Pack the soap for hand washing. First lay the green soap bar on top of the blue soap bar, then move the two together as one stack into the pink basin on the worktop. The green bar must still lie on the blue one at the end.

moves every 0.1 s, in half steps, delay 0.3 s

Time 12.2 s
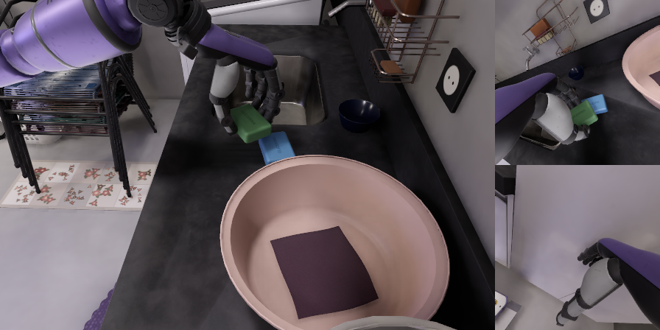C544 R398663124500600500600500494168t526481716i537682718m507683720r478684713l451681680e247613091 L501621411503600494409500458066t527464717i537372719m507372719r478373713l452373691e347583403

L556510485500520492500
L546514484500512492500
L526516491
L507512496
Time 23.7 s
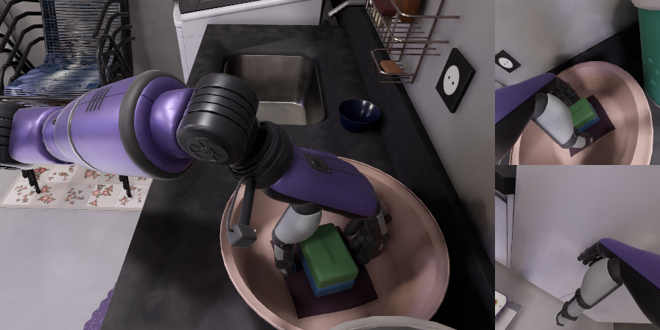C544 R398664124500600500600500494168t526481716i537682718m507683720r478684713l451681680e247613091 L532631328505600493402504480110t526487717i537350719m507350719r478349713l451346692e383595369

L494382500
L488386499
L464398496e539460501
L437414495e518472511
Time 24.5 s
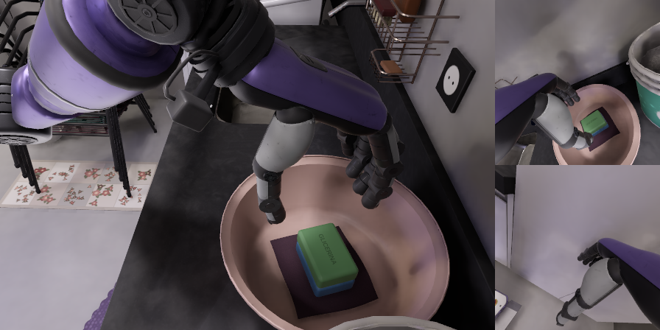C544 R398664124499600500600501494168t526481716i537682718m507683720r478684713l451681680e247613091 L520590327508599494402506479111t526487717i537350719m507350719r478349713l451346692e389584376

L437502495
L461502497
L482502499
hold
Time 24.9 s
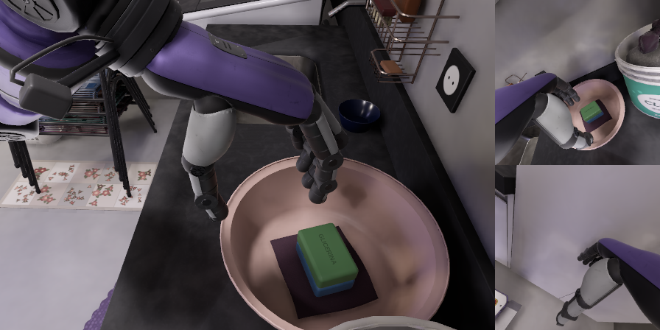C544 R398664124499600500600501494168t526481716i537682718m507683720r478684713l451681680e247613091 L502588325510599494403508479111t526487717i537350719m507350719r478349713l451346692e379588381

hold
hold
hold
hold
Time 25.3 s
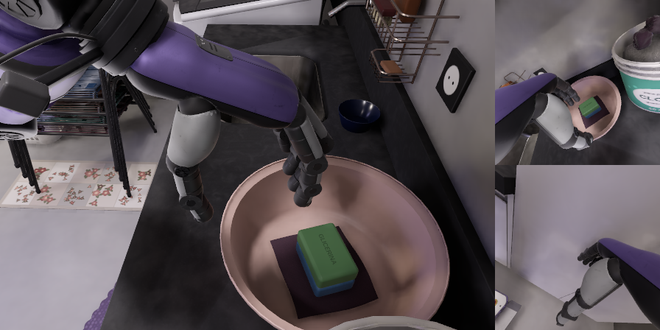C544 R398663124500600500600500494168t526481716i537682718m507683720r478684713l451681680e247613091 L500589325506600493402504480111t526487717i537350719m507350719r478349713l451346692e380588381

hold
hold
hold
hold
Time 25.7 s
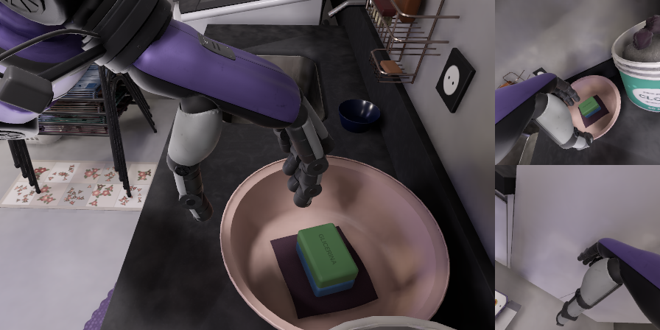C544 R398663124500600500600500494168t526481716i537682718m507683720r478684713l451681680e247613091 L500589325505600493402504480111t526487717i537350719m507350719r478349713l451346692e380587381

hold
hold
hold
hold
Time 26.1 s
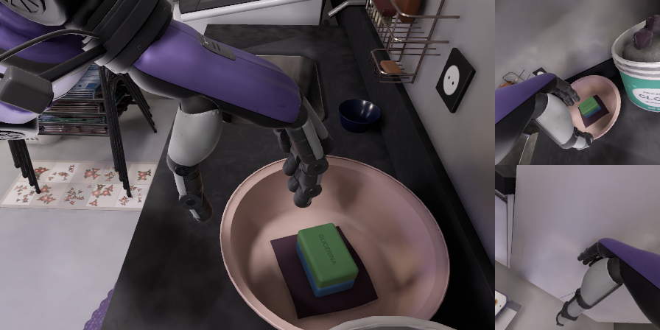C544 R398663124500600500600500494168t526481716i537682718m507683720r478684713l451681680e247613091 L500589325505600493402504480111t526487717i537350719m507350719r478349713l451346692e380587381

hold
hold
hold
hold
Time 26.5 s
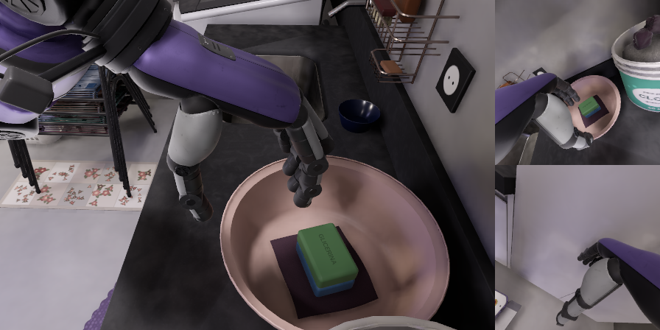C544 R398663124500600500600500494168t526481716i537682718m507683720r478684713l451681680e247613091 L500589325505600493402504480111t526487717i537350719m507350719r478349713l451346692e380587381

done
